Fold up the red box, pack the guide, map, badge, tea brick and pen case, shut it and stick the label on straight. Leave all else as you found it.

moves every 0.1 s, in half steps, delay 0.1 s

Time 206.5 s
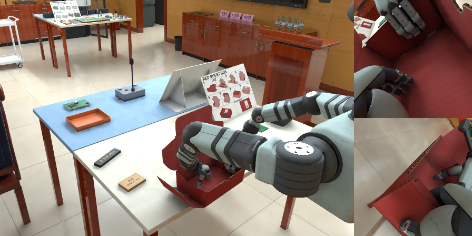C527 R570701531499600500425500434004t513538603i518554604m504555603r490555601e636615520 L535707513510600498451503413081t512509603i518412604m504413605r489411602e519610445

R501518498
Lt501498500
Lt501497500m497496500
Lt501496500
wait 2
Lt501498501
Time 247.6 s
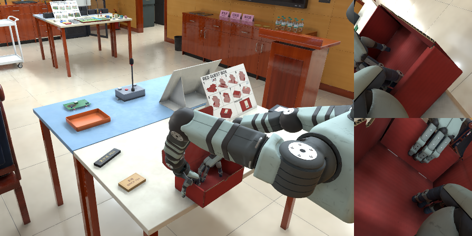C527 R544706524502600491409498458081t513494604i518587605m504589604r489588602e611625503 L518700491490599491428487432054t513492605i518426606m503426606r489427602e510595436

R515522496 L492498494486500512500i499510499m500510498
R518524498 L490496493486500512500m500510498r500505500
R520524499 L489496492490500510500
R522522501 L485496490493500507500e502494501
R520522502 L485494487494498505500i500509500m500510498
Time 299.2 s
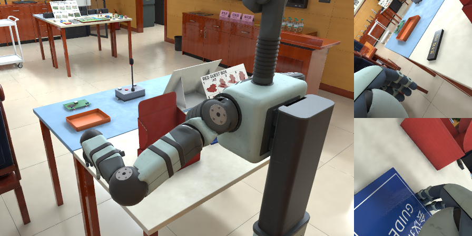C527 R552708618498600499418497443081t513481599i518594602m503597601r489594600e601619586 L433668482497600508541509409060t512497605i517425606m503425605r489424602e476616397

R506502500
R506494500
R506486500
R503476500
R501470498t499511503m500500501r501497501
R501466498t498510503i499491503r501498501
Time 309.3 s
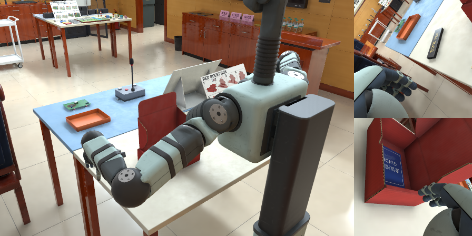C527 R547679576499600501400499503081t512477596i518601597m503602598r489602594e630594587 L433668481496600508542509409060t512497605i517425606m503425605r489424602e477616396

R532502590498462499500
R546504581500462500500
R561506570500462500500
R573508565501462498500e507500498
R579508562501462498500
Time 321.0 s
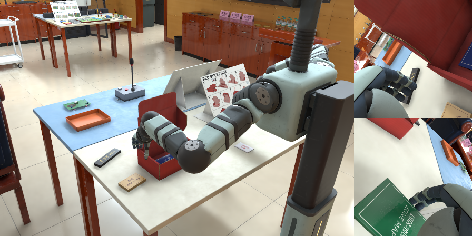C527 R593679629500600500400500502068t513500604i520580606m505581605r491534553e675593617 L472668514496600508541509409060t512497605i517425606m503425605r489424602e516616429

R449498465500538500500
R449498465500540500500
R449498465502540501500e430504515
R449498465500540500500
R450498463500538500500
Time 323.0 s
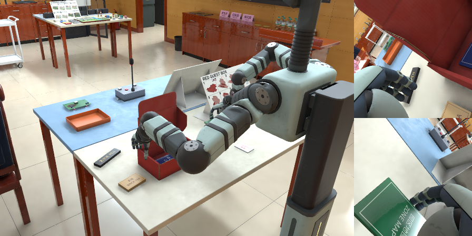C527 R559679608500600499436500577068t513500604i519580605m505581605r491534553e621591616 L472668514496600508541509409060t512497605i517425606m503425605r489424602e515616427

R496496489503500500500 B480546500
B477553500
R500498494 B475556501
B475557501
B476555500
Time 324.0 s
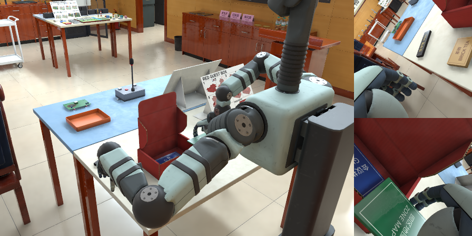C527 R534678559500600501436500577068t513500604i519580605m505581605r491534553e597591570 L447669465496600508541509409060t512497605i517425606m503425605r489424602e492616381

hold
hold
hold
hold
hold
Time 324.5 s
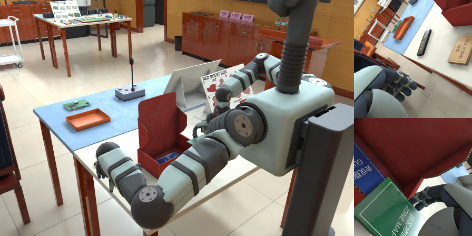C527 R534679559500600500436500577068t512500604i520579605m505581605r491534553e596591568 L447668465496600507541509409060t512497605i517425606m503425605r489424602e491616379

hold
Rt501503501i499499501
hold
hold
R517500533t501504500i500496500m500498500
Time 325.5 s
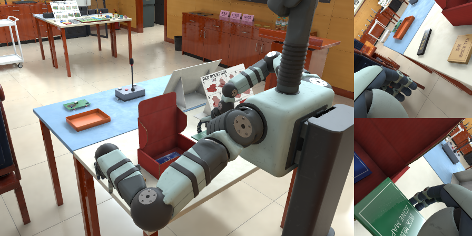C527 R541679574500600500436500577067t513500604i520579605m505580605r491534553e611590571 L447668464496600508541509409060t512497605i517425606m503425605r489424602e491616379

R533500557e554508504
R527500530
R512500486
R498498446
R488498422
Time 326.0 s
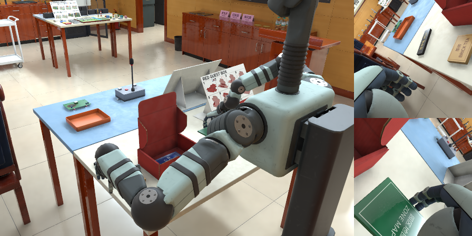C527 R548679585500600500436500577067t513500604i520579605m505580605r491534553e622591572 L447668464496600508541509409060t512497605i517425606m503425605r489424602e491617379

R480498415
R466498419
R454500424e413506482
R442500433e406510475
R437500439e404508468
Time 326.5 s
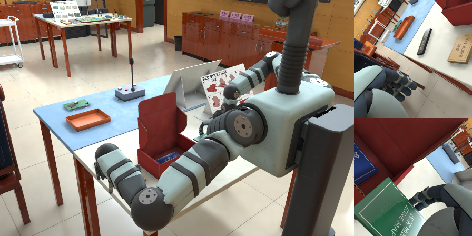C527 R540679565500600500436500577067t513500604i520579605m505580605r491534553e606591570 L447668464496600508541509409060t512497605i517425606m503425605r489424602e491616379

R434498442e409506462
R433498443e415508458
R430498459e429514461
R424498478t499504500e439510461
R421500501e452508464
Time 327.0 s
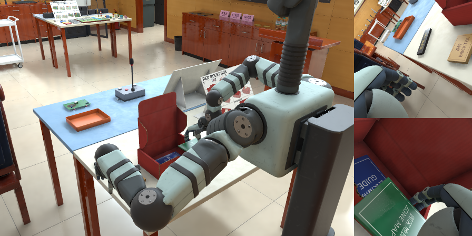C527 R522679550500600500436500577067t513500604i520579605m505580605r491534553e583593561 L447668464496600508541509409060t512497605i517425606m503425605r489424602e491617379

R416502518e455512467
R414500527e459518468
R421500528e460518466
R452500517e471510476
R485498506
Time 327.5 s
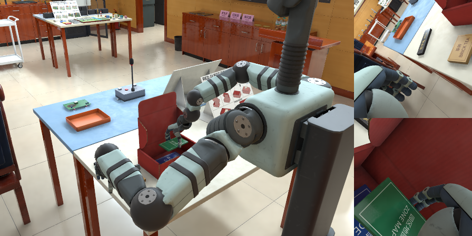C527 R500680554501600500436501577067t512500604i520579605m505580605r491534553e572597553 L447668464496600508541509409060t512497605i517425606m503425605r489424602e491616379

R502496501
hold
R503502500
R503524500
R503548500t501504501m501499500
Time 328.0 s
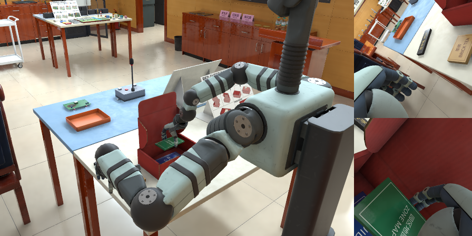C527 R498680555500600500436500577067t512500604i520579605m505580605r491534553e570597551 L447668464496600508541509409060t512497605i517425606m503425605r489424602e491616379

R504566498
R504572498
R504568498
R504556501
R503542500
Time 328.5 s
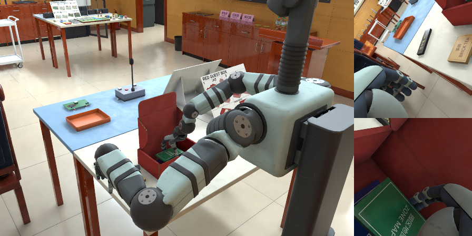C527 R498696555500600500436500577067t513500604i520579605m506580605r491534553e568607548 L447668464496600508541509409060t512497605i517425606m503425605r489424602e491616379

R503530500
R503514500
hold
hold
hold
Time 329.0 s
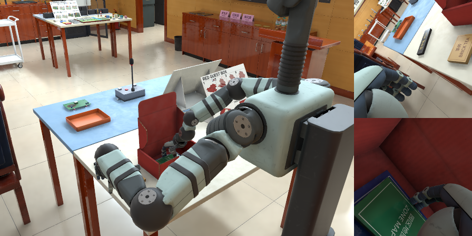C527 R498703555500600500436500577067t513500604i520579605m506580605r491534553e568612546 L447668464496600508541509409060t512497605i517425606m503425605r489424602e491616379

hold
hold
hold
R503496503
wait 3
Rt501502500i500499500
Rt500499500i500499500m500499500
Ri500501500m500501500
hold
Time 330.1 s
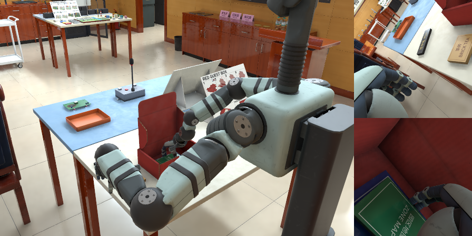C527 R498703556500600500436500577068t513499604i520579605m506580605r491534553e568612547 L447668464496600508541509409060t512497605i517425606m503425605r489424602e491616379

Rt500499500i500502500m500502500
Rt500497500i500503500m500503500r500500501
Rt500495500i500505500m500505500
Rm500503500r500500502
Rm499502500
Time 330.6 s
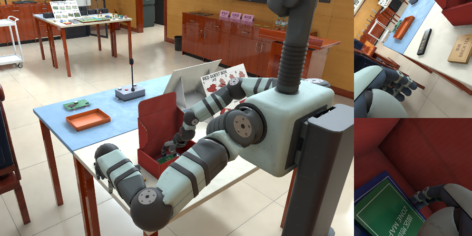C527 R498703556500600500436500577077t513495604i520584605m506584605r491534554e568612547 L447668464496600508541509409060t512497605i517425606m503425605r489424602e491616379

hold
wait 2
R503468500t500504500i500496500m500496500
R504436498t500506500i500494500m500495500e506464515
R508416499500498500500m500495500e513450524
R518418494500494500500t500503500i500498500m500498500
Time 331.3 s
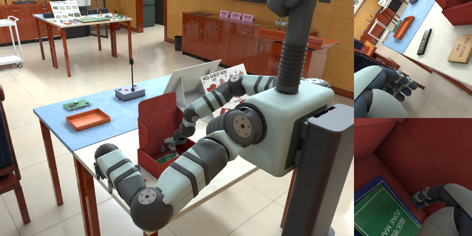C527 R498697556500600500436500577073t513497605i520582605m505582605r491534555e569607549 L447668464496600508541509409060t512497605i517425606m503425605r489424602e491616379

R537428487500486500500t500514501i499493501m500492500r500500499
R559448479500476500500t500503500i500498500m500498500r500500501
R579468478498470499500t500499500i500499500
R592478478498466499500i500503499r500500501
R593486489500462500500i500502500e590474552
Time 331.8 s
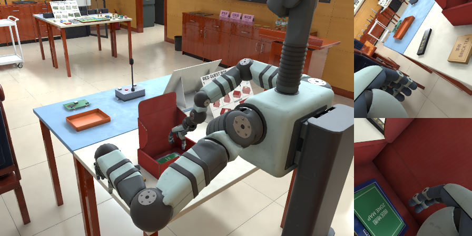C527 R509681552500600500425500566060t513504605i520577606m505577605r491534555e579594559 L447668464496600508541509409060t512497605i517425606m503425605r489424602e491617379

R587490508499462502500e602488552
R582494533497462500500
R581498553498462499500
R579498561500462500500
R575500563499462502500
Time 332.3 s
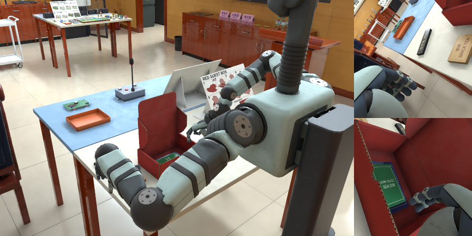C527 R529679555500600500408500540065t513501605i520579605m505578605r491534556e607589571 L447668464496600508541509409060t512497605i517425606m503425605r489424602e491616379

R566500571499462502500
R555500578500462500500e570504501
R540500586500462500500
R530500591500462500500
R530500585500462500500
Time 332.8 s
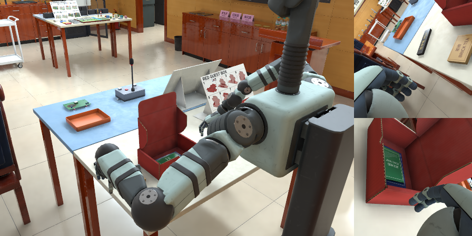C527 R547679575500600500400500504065t513501605i520579605m505578605r491534556e628589572 L447668464496600508541509409060t512497605i517425606m503425605r489424602e491617379

R540502570500462500500
R561504546500462500500
R581506521500464500500
R594506509500464500500
R600508503500462500500
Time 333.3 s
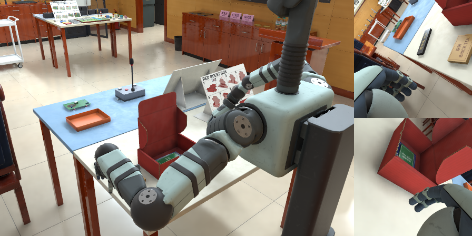C527 R560680591500600500405500470065t513501605i520579605m505578605r491534556e631589572 L447668464496600508541509409060t512497605i517425606m503425605r489424602e491617379

R599508500500462500500
R601508499500462500500
R601508499500462500500
R594506501500466500500e519498496
R561504499500478500500e510498498
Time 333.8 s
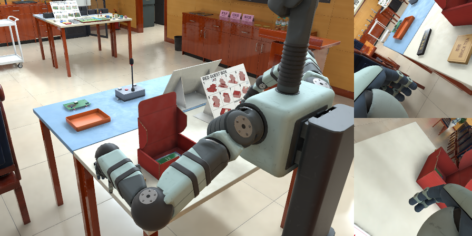C527 R585682591500600500420500440065t513501605i520579605m505578605r491534556e639586570 L447668464496600508541509409060t512497605i517425606m503425605r489424602e491617379

Re500500500
hold
hold
hold
hold
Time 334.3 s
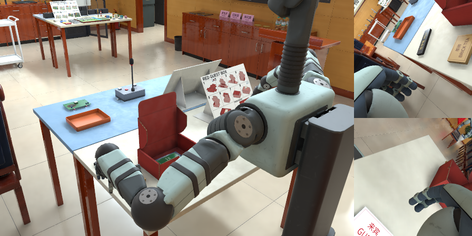C527 R593683591500600500426500432065t513501605i520579605m505578605r491534556e640586570 L447668464496600508541509409060t512497605i517425606m503425605r489424602e491617379

hold
R501500498
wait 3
R503534497
R504570495
R505582497
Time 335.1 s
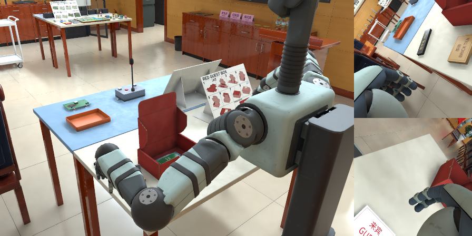C527 R593688591500600500426500432065t513501605i520579605m505578605r491534556e640588570 L447668464496600508541509409060t512497605i517425606m503425605r489424602e491617379

R504572498
R504558498
R503544497
R501534498
R501526498
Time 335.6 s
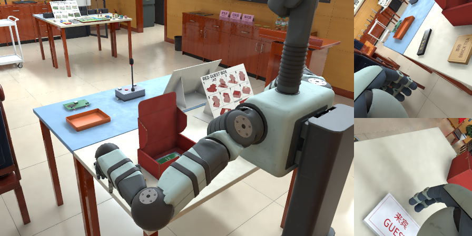C527 R593703591500600500426500432065t513501605i520579605m505578605r491534556e634600572 L447668464496600508541509409060t512497605i517425606m503425605r489424602e491617379

R501516498
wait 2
Rm500501501
Rt499499500
R503506500m500502501
R503508500
hold
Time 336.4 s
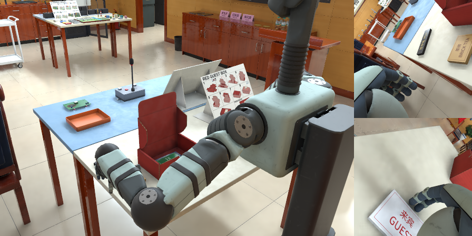C527 R593706591499600500426499432066t513500605i520579605m505578605r491534556e633604572 L447668464496600508541509409060t512497605i517425606m503425605r489424602e491617379

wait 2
Rt499500499m500503500
R503506500
hold
Rt499501500m499503501
hold
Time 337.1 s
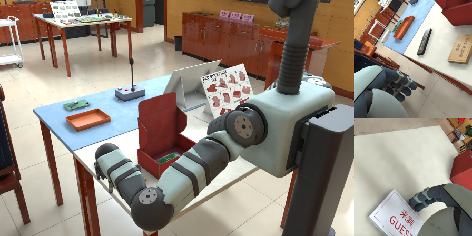C527 R593707591499600500426499432066t513500604i520579605m506578605r491534556e633604572 L447668464496600508541509409060t512497605i517425606m503425605r489424602e491616379

hold
Rt499506500i500497500m500497501
Rt500507501i500496500m500495501
Ri500496500
R504504498t500507500i500496500m499495500
Rt500505500i500496500m499495500
Ri500496500
Rt500506500i500496500m500495500
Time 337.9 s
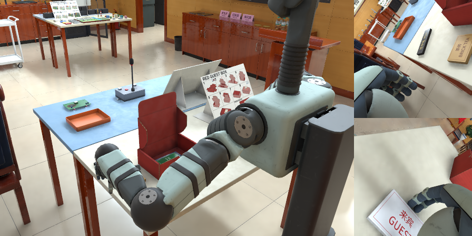C527 R593706591499600500427500432058t513504604i520573605m505575605r491534556e633604572 L447668464496600508541509409060t512497605i517425606m503425605r489424602e491617379

Ri500495500m500495500
hold
Rt500501500i500500499m500495500
Rm500495500
hold
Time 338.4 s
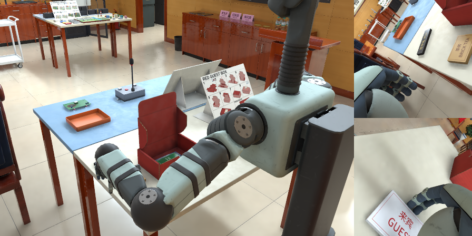C527 R593706591499600500426500432053t512505604i520571605m505571605r491534556e633604572 L447668464496600508541509409060t512497605i517425606m503425605r489424602e491617379

Rt500504500i500498500m500499500r500500499
Ri500498501
Rr500500498
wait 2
R504500498
R504494498
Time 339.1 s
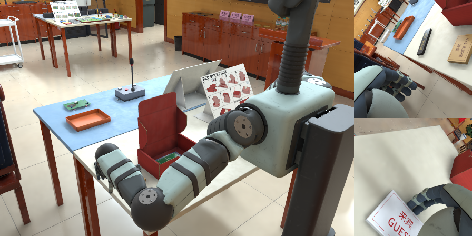C527 R593706591499600500426500432053t512505604i520571605m505571605r491534554e633604572 L447668464496600508541509409060t512497605i517425606m503425605r489424602e491617379

R503484500
R501474498
R501470498
R501470498
R501478498
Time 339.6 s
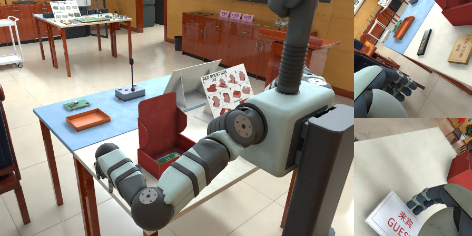C527 R593703591500600500426500432053t512506604i520571605m505571605r491534554e635600572 L447668464496600508541509409060t512497605i517425606m503425605r489424602e491617379

R501490498
hold
hold
R501462498
R498426499e524450494
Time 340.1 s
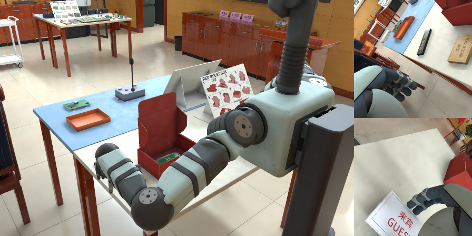C527 R593699591500600500426500432053t512506604i520571605m505571605r491534554e635597572 L447668464496600508541509409060t512497605i517425606m503425605r489424602e491617379

R493414499500502500500
R484422497500506500500
R466444497498514499500
R443464499498520499500
R425484499500528500500
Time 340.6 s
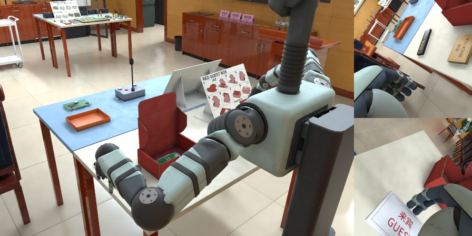C527 R588681591500600500422500438053t512506604i520571605m505571605r491534554e641586569 L447668464496600508541509409060t512497605i517425606m503425605r489424602e491616379

R416494500500532500500
R413498497500534500500
R410496498500534500500
R410498498502534501500
R414498496502534501500
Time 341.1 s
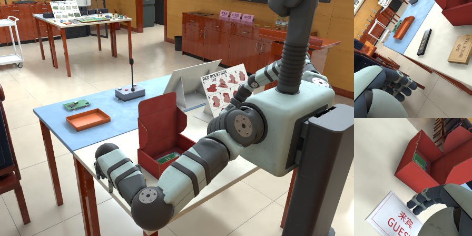C527 R565679591501600500407501463052t512506604i520571605m505571605r491534554e634587571 L447668464496600508541509409060t512497605i517425606m503425605r489424602e491616379

R423498482502536501500e471512504
R439498467500536500500e480508502
R460498445500534500500e497502500
R474496426502534501500e503498500
R480496415500534503500
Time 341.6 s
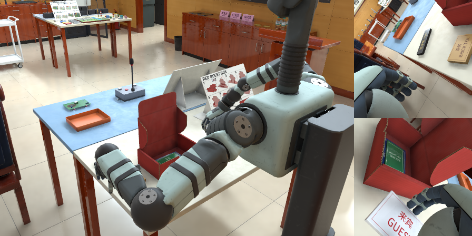C527 R548679583501600500400501494052t512506604i520571605m505571605r491534554e628589572 L447668464496600508541509409060t512497605i517425606m503425605r489424602e491617379

R479498417500534500500
R466500422500534500500
R451500427500534500500e435504500
R440500434500534500500e413504495
R435498440500534500500e398504487
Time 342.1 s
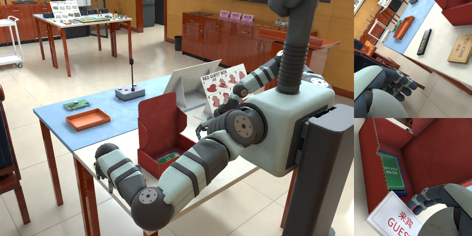C527 R539679562500600500403500525052t512506604i520571606m505571605r491534554e620589572 L447668464496600508541509409060t512497605i517425606m503425605r489424602e491616379

R434498442500534500500e390504478
R432498448500534500500e388508468
R429500461500536500500
R426500479500536500500
R422500502500534500500
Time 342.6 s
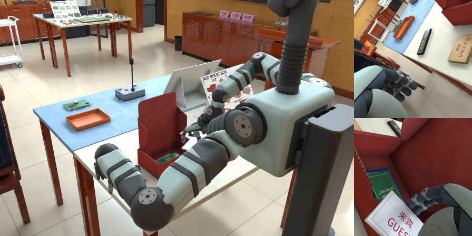C527 R520680550500600500415500553052t512506604i520571606m505571605r491534554e593590566 L447668464496600508541509409060t512497605i517425606m503425605r489424602e491616379

R419500518502534501500
R417500527502534501500
R423500526500532500500
R452498517500522500500
R485498506
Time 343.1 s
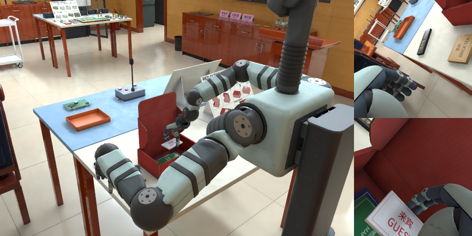C527 R499680555500600499434501576052t512506604i520571606m505571605r491534554e572595553 L447668464496600508541509409060t512497605i517425606m503425605r489424602e491616379

hold
hold
hold
hold
R500500500
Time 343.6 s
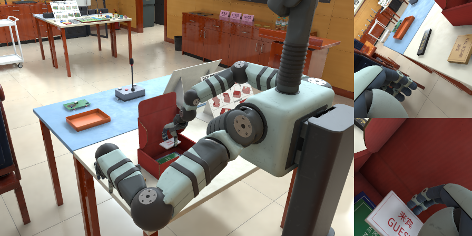C527 R498680555500600500436500577052t512506604i520571606m505571605r491534554e570596551 L447668464496600508541509409060t512497605i517425606m503425605r489424602e491616379

R502498501
hold
R504498501
hold
hold
R503522500
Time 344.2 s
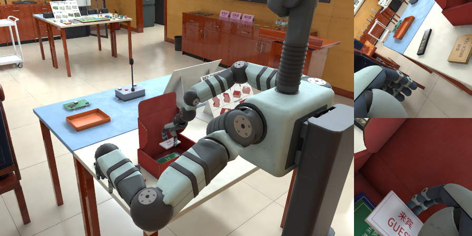C527 R498680556500600500436500577052t512506604i520571606m505571605r491534554e570596551 L447668464496600508541509409060t512497605i517425606m503425605r489424602e491616379

R503546500
R504564498
R503568500e493550489
R503562500e495550488
R503552500
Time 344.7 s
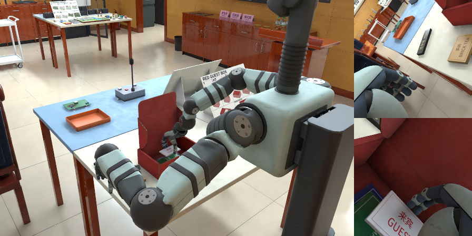C527 R498692555500600500436500577052t512506604i520571606m505571605r491534554e569604549 L447668464496600508541509409060t512497605i517425606m503425605r489424602e491616379

R503538500
R504528498
R504514498
hold
hold
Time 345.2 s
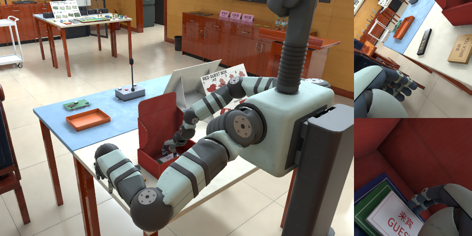C527 R498702555500600500436500576052t512506604i520571606m505571605r491534554e568611547 L447668464496600508541509409060t512497605i517425606m503425605r489424602e491616379

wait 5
Rt500502500i500499500m500499500
Rt499500500i500499500m500499500
Rt500499500i500501500m500501500
Rt500499500
Rt500499500i500502500m500502500
Rt500497500i500504500m500503500
